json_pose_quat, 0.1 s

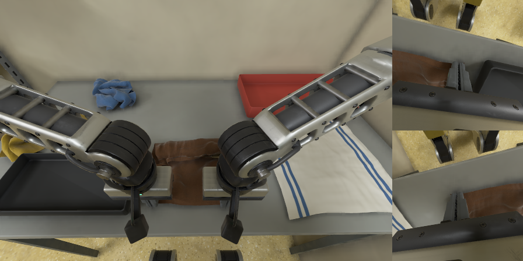R 249 -68 21, 0 0 -100, 0 100 0, 2. L 250 100 22, 0 0 -100, 0 100 0, 2. Base. Head 0 49. Camera 118 0 416, 66 0 -75, 0 -100 0
{"right": {"position": [0.249, -0.068, 0.021], "rotation": [0.000, 0.001, -1.000, 0.001], "gripper": 0.002}, "left": {"position": [0.250, 0.100, 0.022], "rotation": [0.001, 0.000, 1.000, 0.000], "gripper": 0.002}, "base": [0.000, 0.000, 0.000], "head": [-0.001, 0.850]}

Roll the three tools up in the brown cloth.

{"right": {"position": [0.258, -0.068, 0.036], "gripper": 0.000}, "left": {"position": [0.258, 0.099, 0.037], "gripper": 0.000}, "head": [-0.001, 0.853]}
